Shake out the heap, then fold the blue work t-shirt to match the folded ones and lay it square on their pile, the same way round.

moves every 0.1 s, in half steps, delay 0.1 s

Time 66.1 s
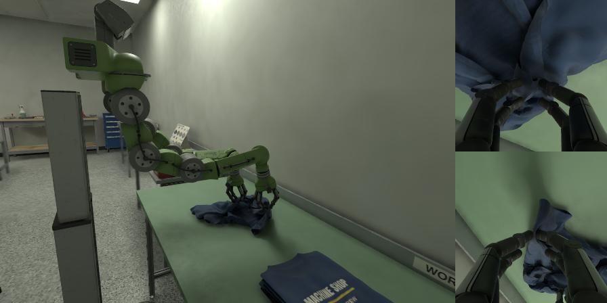C513 R554617500524596513404525493000t519497643i518513646m482532646r482476646e467563460 L520636556516599507416510553020t518518646i518482646m482482646r482518646e434567538

Lt500496500i500504500m500504500r500496500
Lt500496500i500504500m500504500r500496500
Lt500496500i500504500m500504500r500496500
Lt500496500i500504500m500504500r500496500
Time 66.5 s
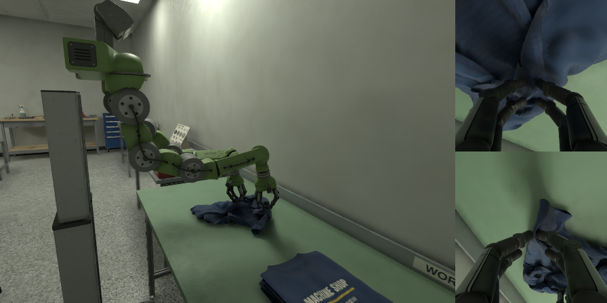C513 R554617500524596513404525493000t519497643i518513646m482532646r482476646e467563460 L520636556516599507416510553011t518513646i518486646m482486646r482514646e434567538

Lt500496500i500504500m500504500r500496500
Lt500496500i500504500m500504500r500496500
Lt500496500i500504500m500504500r500495500
Lt500496500i500505500m500504500r500495500
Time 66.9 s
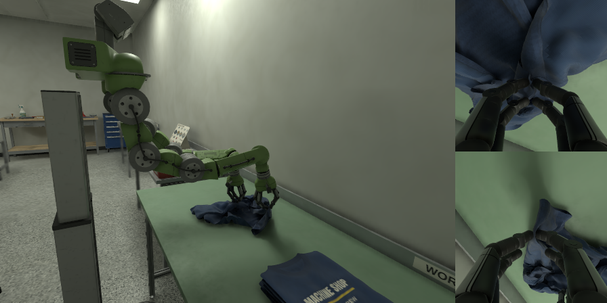C513 R554617500524596513404525493000t519497643i518513646m482532646r482476646e467563460 L520636556516599507416510553002t518508646i518490647m482491646r482509646e434567538

Lt500495500i500505500m500504500r500495500
Lt500494499i500506499m500505500r500495500
Lt500493499i500508499m500506500r500494500
Lt500497498i500504498m500507499r500494499
Lt500488495i500516493m500514493r500485493
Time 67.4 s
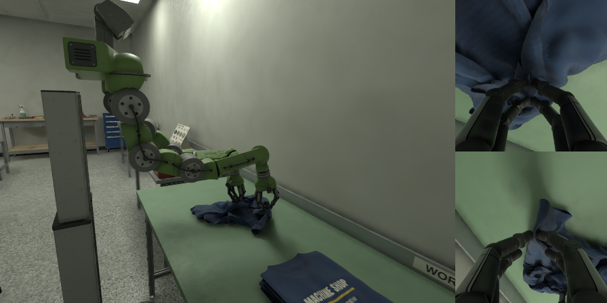C513 R554617500524596513404525493000t519497643i518513646m482532646r482476646e467563460 L520636556516599507416510553000t518506648i518490648m482495647r482505648e434567538

Lt500474485i500535478m500533478r500466478
Lt500464475i500548462m500546462r500454461
Lt500462472i500551457m500547458r500452456
Lr500453457
hold
hold
Lm500546459
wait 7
R498496499 L496476501500504500500
R499496497 L494452500501508498500
L492444504503510499500
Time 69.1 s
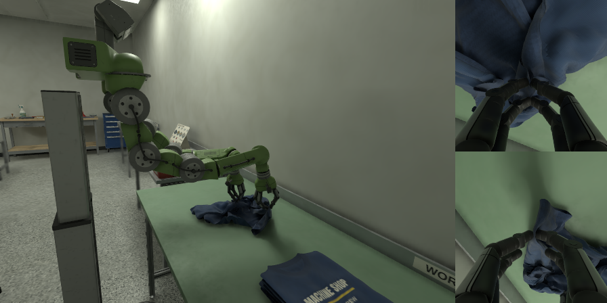C513 R554617500524596513404525493000t519497643i518513646m482532646r482476646e467562460 L520631556517598507417510555000t518505648i518490648m482495647r482504647e433568538

R497496497 L491446508503510499500
R499494496 L491446510503512499500
R500494494498498499500 L490452512504516501500
R500494494498496499500 L489462515506524502500
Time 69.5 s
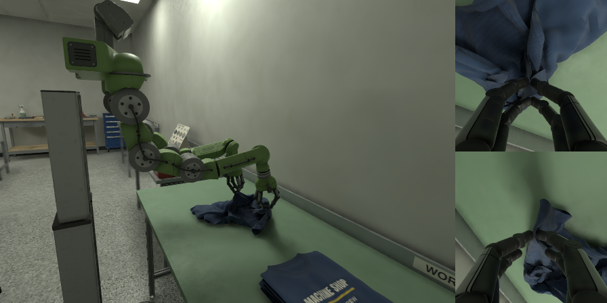C513 R554616499524596513404525492000t519497643i518513646m482532646r482476646e468562460 L519620558518598508423509563000t518505648i518490648m482495647r482504647e432569539

R500496494 L486472519508532501500
R499496496501496498500 L485476522508534501500
R499494496499494497500 L483478526508534501500
R500496494 L483480528508534501500
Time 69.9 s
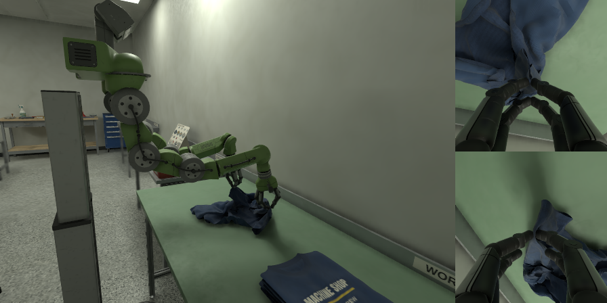C513 R555616498525596513404526489000t519497643i518513646m482532646r482476646e468562460 L516615563520598509441505581000t518505648i518490648m482495647r482504647e430570540

R500496494498496499500 L482482532508534501500
R500496494499494497500 L480484536508532502500
R500494494 L480484538510532501500
R500496494500496500500 L477486539510534501500
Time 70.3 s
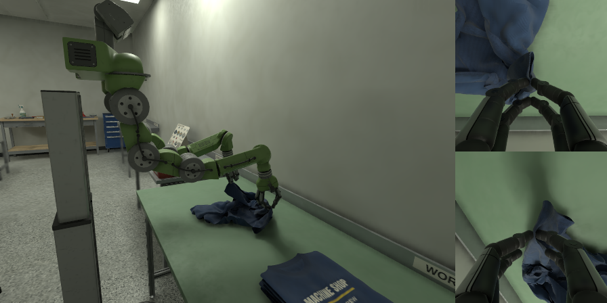C513 R555615496525596513405527486000t519497643i518513646m482532646r482476646e468562459 L512611571521597510463499593000t518505648i518490648m482495647r482504647e427571543

R501496492500496500500 L477490539508534501500
R501494492499496497500 L479492540508534501500
R501494492499496497500 L479494540508534502500
R501496492498494499500 L479496540510534503500
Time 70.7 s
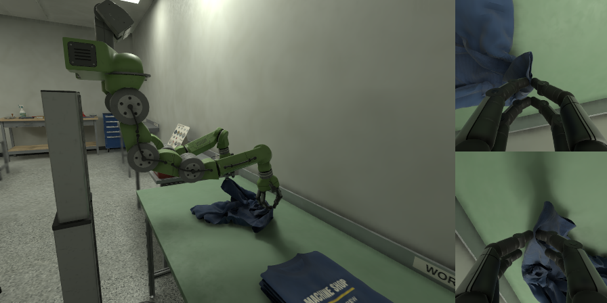C513 R556614495526596514406528482000t519497643i518513646m482532646r482476646e468562458 L508610579523597510488493599000t518505648i518490648m482495647r482504647e424572546

R501496492 L479498540510532503500
R501494490499496497500e506496500 L481498540510532501500e495508515
R501494490499496497500 L480498542512534502500
R499496489501494498500 L478500541511532504500
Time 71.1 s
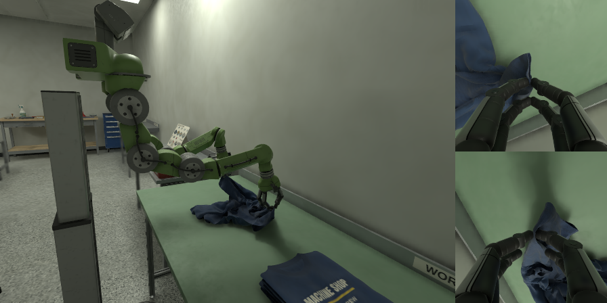C513 R557614493526596513406528479000t519497643i518513646m482532646r482476646e468562458 L504610589524596512513485598000t518505648i518490648m482495647r482504647e422573550

R501494490501494498500 L478500543511532504500
R502494488498496499500 L477500545511534504500
R504494489498496499500 L477500545511534504500
R504494487499496497500 L477502547510532503500
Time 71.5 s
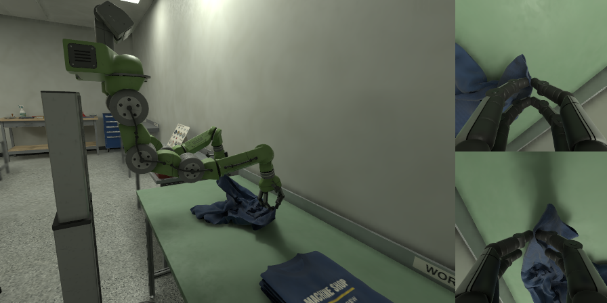C513 R558613491526596514408529475000t519497643i518513646m482532646r482476646e468561457 L500610598525596513538478590000t519505648i518490648m482495647r482504647e420573553

R504494487499496497500 L476502549510532501500
R502494488499496497500 L476502549512532502500
R502494488498496499500 L477504547511530504500
R502494486498496499500 L477506547510530503500
